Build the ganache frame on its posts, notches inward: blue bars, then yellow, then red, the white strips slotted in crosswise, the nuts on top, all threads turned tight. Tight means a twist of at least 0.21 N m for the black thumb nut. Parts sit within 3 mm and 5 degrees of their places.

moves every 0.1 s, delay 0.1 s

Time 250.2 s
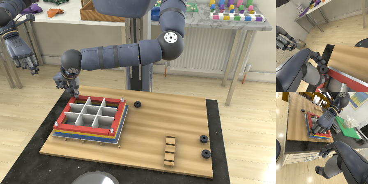C538 R392621445500600500568500427032t515523624i524571626m507571625r490540566l478539559e358578538 L436637427500600500565500424033t515477625i524429625m506430625r490460563l478461556e527582416

hold
Lr500500502
Ll500500502
R502500499500497500500 L500498500
R506501498500493500500 L500494500l500500502
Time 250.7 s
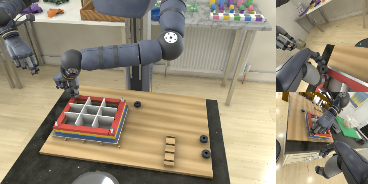C538 R392621445500600500568500427032t515523624i524571626m507571625r490540566l478539559e358579538 L436637427500600500565500424033t515477625i524429625m507429625r490460566l479461558e527582416

R514502495500485500500 L505490498500499500500
R521503491500475500500 L512486494500497500500
R528504487500467501500 L524486487500495500500e527490493
R534504485500461501500 L537488480500492500500
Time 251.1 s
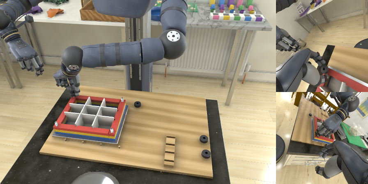C538 R398623443500600500586500449032t515523624i524571626m507571625r490540566l478539559e361584526 L439632425500600500568500426033t515477625i524429625m507429625r490460566l479461559e533579414

R538504484500457500500 L550492474501489500500
R539504484500455500500 L559496469501487500500
R538505485500455500500 L564499467500486500500
R537505485500456500500 L565501467500486500500e560487513
